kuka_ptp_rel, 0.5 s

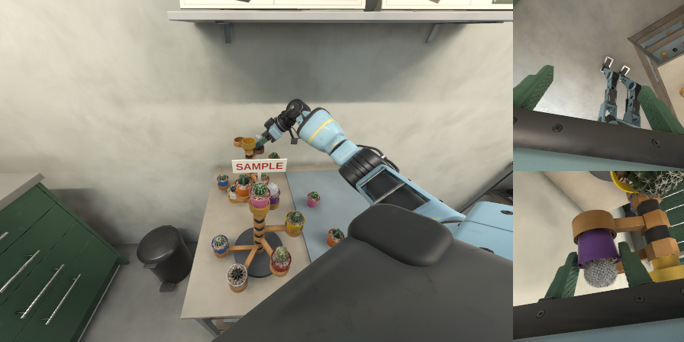R joints 82 42 -37 53 -94 72 131, 693 -396 213, 51 50 -70, -70 72 0, 51. L joints 25 125 14 115 130 -91 43, 334 396 420, 0 0 -100, 26 -97 0, 110. Torso joints 464. Base. Head -32 40. Camera 148 -45 592, 65 -41 -64, -53 -85 0

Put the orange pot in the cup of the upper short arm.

R: PTP_REL {A1 0.26, A2 1.99, A3 0.40, A4 2.77, A5 0.55, A6 1.53, A7 1.70}
R: GRIP(63.7)
L: PTP_REL {A1 0.17, A2 -0.04, A3 -0.04, A4 0.11, A5 0.01, A6 -0.05, A7 0.07}
